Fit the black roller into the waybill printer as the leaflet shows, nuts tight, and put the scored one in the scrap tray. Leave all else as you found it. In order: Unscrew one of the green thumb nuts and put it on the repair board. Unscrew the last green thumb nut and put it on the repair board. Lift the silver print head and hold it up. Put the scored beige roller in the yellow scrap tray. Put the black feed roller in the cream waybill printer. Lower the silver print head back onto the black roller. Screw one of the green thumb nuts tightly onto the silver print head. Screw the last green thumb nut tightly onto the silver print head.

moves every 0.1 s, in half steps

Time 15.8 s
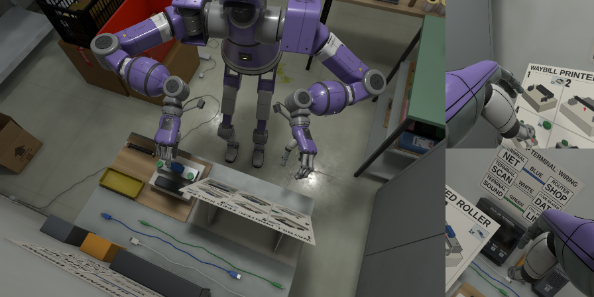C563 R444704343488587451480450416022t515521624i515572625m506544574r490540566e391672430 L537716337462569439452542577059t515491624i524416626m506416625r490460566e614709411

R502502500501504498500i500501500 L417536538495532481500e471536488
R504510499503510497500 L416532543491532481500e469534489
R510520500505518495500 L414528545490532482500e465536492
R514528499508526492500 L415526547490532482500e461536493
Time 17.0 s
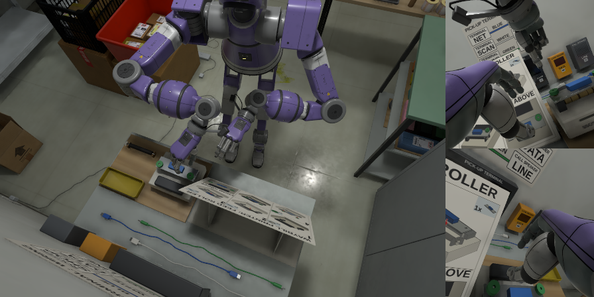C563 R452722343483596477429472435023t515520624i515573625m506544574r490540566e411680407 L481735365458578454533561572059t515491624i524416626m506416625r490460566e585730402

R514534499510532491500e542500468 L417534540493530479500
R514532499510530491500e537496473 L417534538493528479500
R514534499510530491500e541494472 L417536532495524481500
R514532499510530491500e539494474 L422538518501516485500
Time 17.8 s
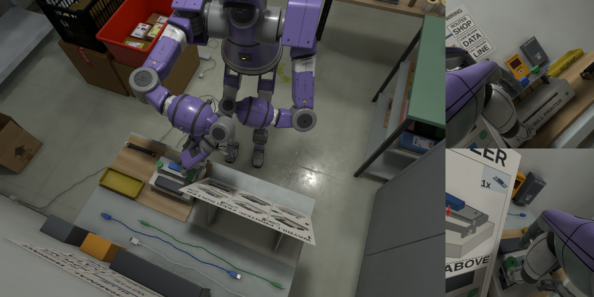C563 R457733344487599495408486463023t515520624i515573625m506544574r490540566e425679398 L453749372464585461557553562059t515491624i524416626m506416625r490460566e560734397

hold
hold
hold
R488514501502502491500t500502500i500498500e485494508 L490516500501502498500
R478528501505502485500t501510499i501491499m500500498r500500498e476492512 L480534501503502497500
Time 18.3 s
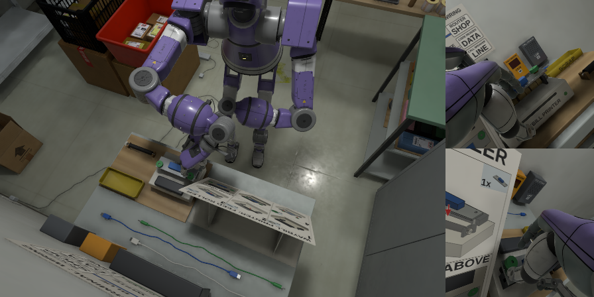C563 R456734344489599496408488463023t515521624i515573625m506544574r490540566e424679398 L452751372464585462558553562059t515491624i524416626m506416625r490460566e558734397

R474534502506502482500t500503500i500497500m500499500r500500499e471502517 L478540501503502497500
R478536501506502484500t500499500i499501500m500500501r501500500e475512516 L482538502503502497500
R486536501504500489500r500500501 L492532500
R494532501 L498524500
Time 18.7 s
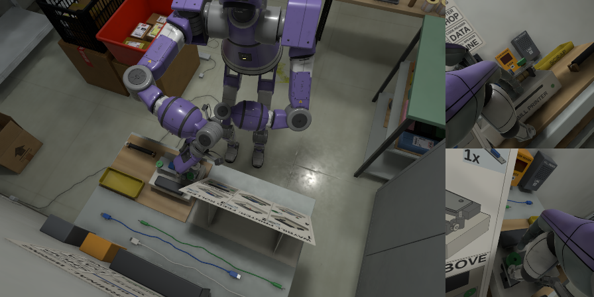C563 R452742344500600500407500464019t515523624i515571625m506543574r490540566e419681401 L448758372465586464560550562060t515491624i524416626m506415625r490460566e556736398

R500516500i500501500
L500514500
L500512498
Lm501503501
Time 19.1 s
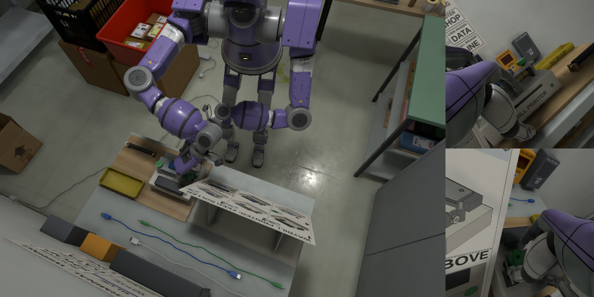C563 R452744344500600500407500464021t515522624i515572625m506544575r490540566e419682401 L448759372464586463559552562061t515491624i524415626m506414625r490460566e556736399

Lm501504501
hold
Li500502500
R498500499 Lm500505501
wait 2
Lm500506501
hold
Rt500504500i500496500
Li499501499m500506501
R500502498t500504500i500496500
R500502498502498500500t500504500i500496500 Lm500507501
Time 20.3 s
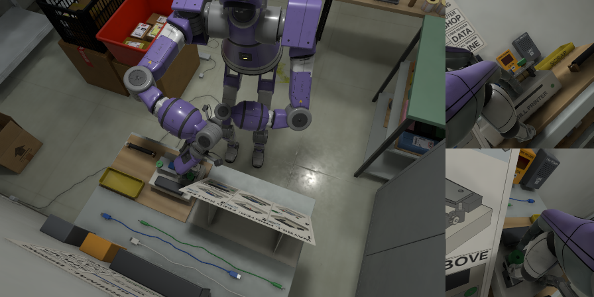C563 R452744344500600500407500463015t515526624i515568625m506544575r490540566e419682401 L448758372464585462559552562060t515491624i523416625m506414625r490460566e556736399

R500502498502496500500i500496500
R500500498500496500500t500503500i500496500 Li501499501
R498500499500490500500t500499500i500495500
R498500499500480500500t500503499i500497499m500500499
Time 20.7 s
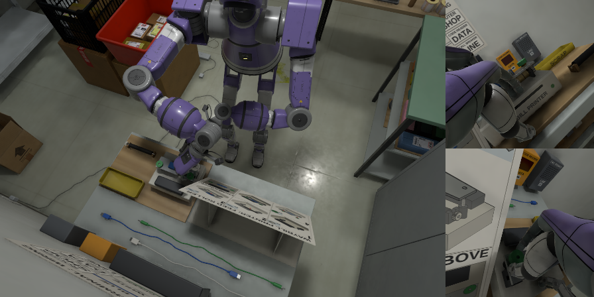C563 R452744344500600500409500458013t515526624i515565626m506544575r490540566e418682402 L448758372464585462559552562061t515491624i524415625m506415626r490460566e556736399

R498502499500456500500t501507498i501493498m500500497r500500498 Lm501507500
R500502498500420498500t500513497i501490497r500500497e446480540 Lm501508500
R500500500500398498500m500500497
R498500500500392500500m500500497r500500497
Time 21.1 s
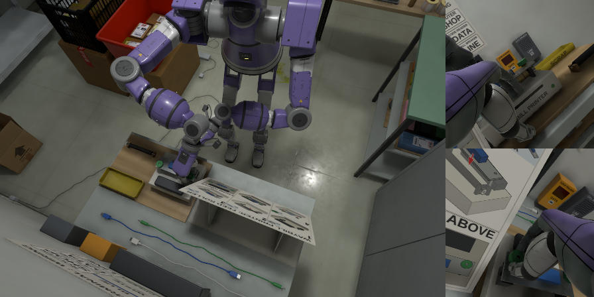C563 R452744344500600501450500414011t516528624i515565625m506544571r490540563e408679409 L448758372464585462559552562060t515491624i524415626m507415626r490460566e556736399

R498500500500390500500i502490497m500500497r500500497e437480564
R498500500500392498500m500500497 Lm500508500
R498502499501402498500m500500497r500500497e468474538 Lm500508499
R498502499500418498500
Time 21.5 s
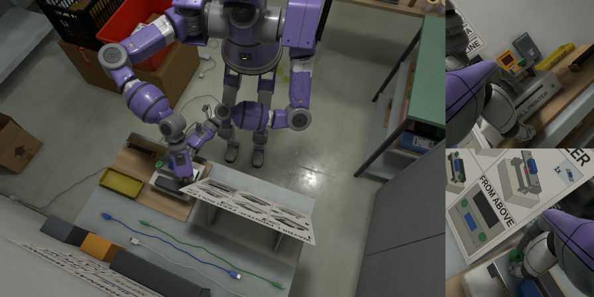C563 R452744344499600501523501403011t516529624i516565625m506544568r490540560e398674420 L448758372464585462559552562060t515491624i524415626m507415625r490460566e556736399

R498500499500430498500m500500497r500501497
R498500499500434498500
R498502499501436498500i501489497m500500497r500501498 Lm500509500
R497500497502436500500
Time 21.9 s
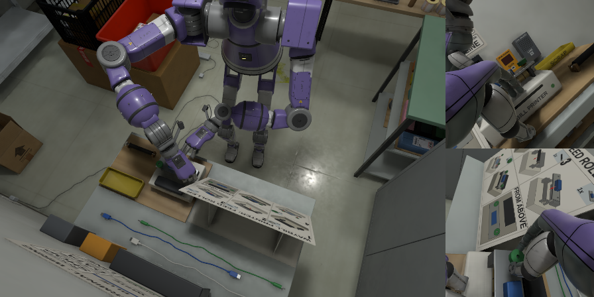C563 R452744344499600500566501425011t516529624i515565625m506544565r490542557e397673421 L448758372464585462559552562061t515491624i524415626m507415625r490460566e556736399

R497500497500436500500e510552489
R499502496500426500500t499510497m500501498r500501499e521574483 Lm499509500
R498502499501410498500 Li499501500
R498502499501396498500 Lm499510500
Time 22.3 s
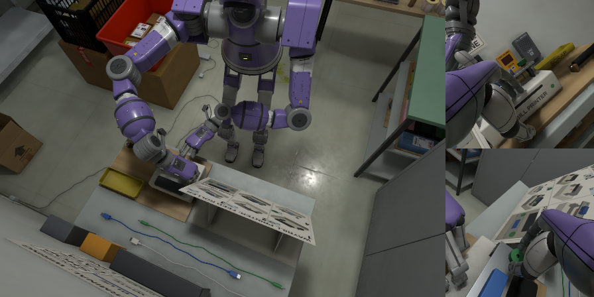C563 R452744344499600500597501476011t517530624i515566625m506545562r490542556e402685416 L448758372464585462559552562060t515491624i524415626m506415625r490460566e556736399

R500502498502390500500
R500502498502390500500t497508498i502488497r500501500
R500502498502390500500 Lm500510499
R500500500502414500500e600484437 Li501500500
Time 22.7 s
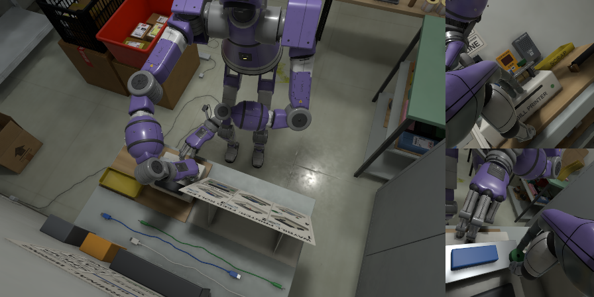C563 R452744344501600499585500553011t516529624i515566625m506545562r490543556e422687401 L448758372464585462559552562060t515491624i523416626m506415625r490460566e556736399

R500500500502456501500 Lm501510499
R500500498
hold
hold
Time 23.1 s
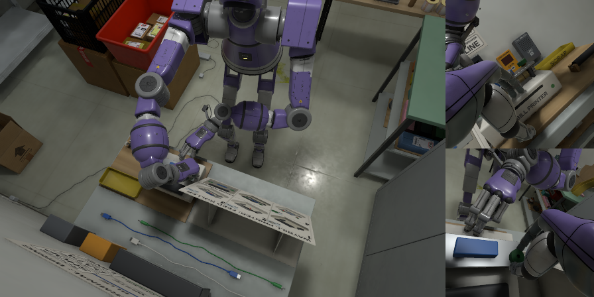C563 R452744344500600500579500562011t515529624i515566625m506545562r490543556e429685397 L448758372464585462559552562060t515491624i524416626m506415625r490460566e556736399

R500502498500510500500t500504499i501494499
R500502498500524500500t499500500i500499500
R500502498500554500500t500499500i500501500
R500502498500584500500t500498500i500501500
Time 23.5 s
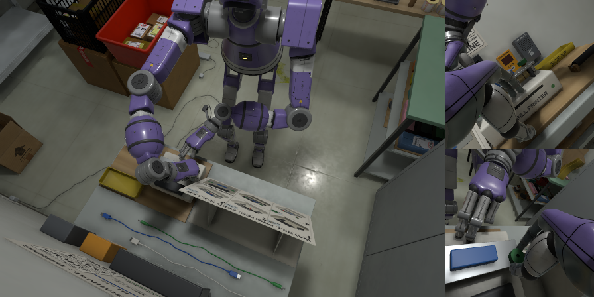C563 R452744344499600499593501538013t514528624i515568626m506545562r490543556e422686400 L448758372464585462559552562060t515491624i524416626m507415625r490460566e556736399

R498500500500598500500t500498500i500502500e402502573 Lm500510499
R498498500500604498500t500497500i500502500
R500498500499602496500e426486571
R500500502501600496500i500501499
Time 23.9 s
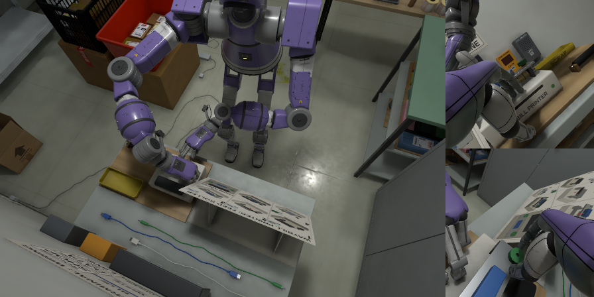C563 R452744344498600500593502464017t514525624i515570626m506545562r490543556e403685415 L448758372464585462559552562060t515491624i524416626m507415625r490460566e556736399

R500500502499590496500m500499502r500499502 Lm499510500
R502500501500580498500t501499500m500499507r500498505
R502500500500576498500m500499509r500497507
R502500500500574498500t501499500m500499507r500498507
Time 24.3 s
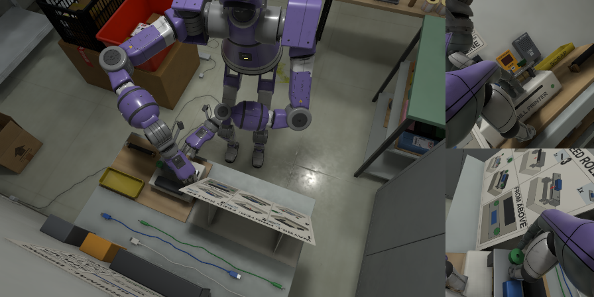C563 R452744344499600501556501417018t515524624i515570625m506544570r490541562e396679422 L448758372464585463559552562060t515491624i524416626m506415625r490460566e556736399

R500500500500572498500m500500502r500499505
R500500498500578500500m500500502
R500500498500588500500m500500502 Lm500511499
R500502498500596500500t500499501r500500501
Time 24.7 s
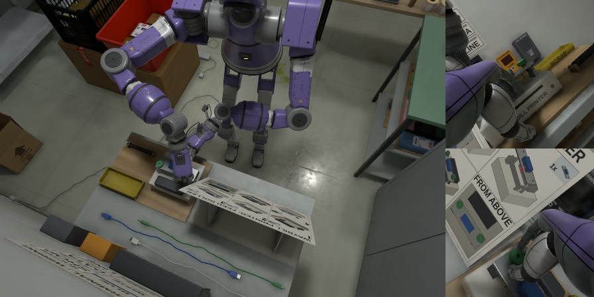C563 R452744345500600501499501400018t515524624i515570625m506543572r490540565e397681421 L448758372464585462559552562060t515491624i524416626m506415625r490460566e556736399

R499502496500600500500m500500502e542520451
R499500496500602502500 Lm501511499
R500500498500600502500e560516441
R500502500500600502500
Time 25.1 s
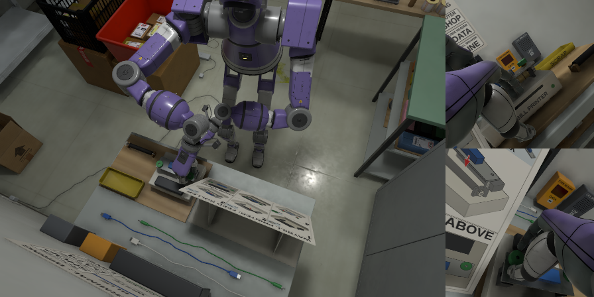C563 R452744344501600500432501427019t515523625i515570625m507543574r490540566e407685411 L448758372464585462559552562060t515491624i524416626m507415625r490460566e556736399

R500502500502602501500
R500502500502580501500e562514457
R500504502502538501500
hold
